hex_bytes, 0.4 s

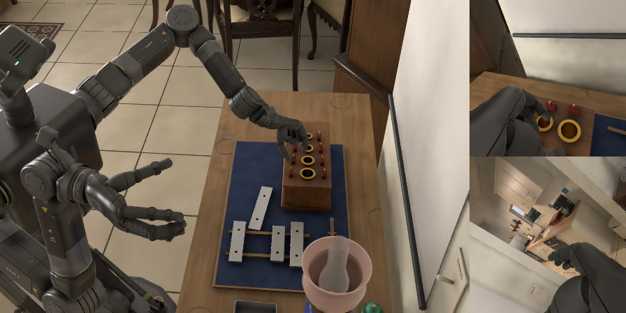R -130 604 570, 97 -2 23, 23 8 -97, 96, tips 15 -12 123, 21 106 124, 4 106 125, -13 107 122, -28 104 102. L 131 1039 1117, 24 90 -37, -84 1 -54, 28, tips 15 -16 124, 16 -74 125, 6 -44 73, -10 -40 65, -21 -39 59. Base. Camera 1233, -3 68 73, 100 5 0

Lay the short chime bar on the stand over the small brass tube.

8027F88008008008000008008008008008008008008008008008008008008008005E79796DE76A80E8FDB277FD7FF8017FC7D4805800800800800800800800800800800800800
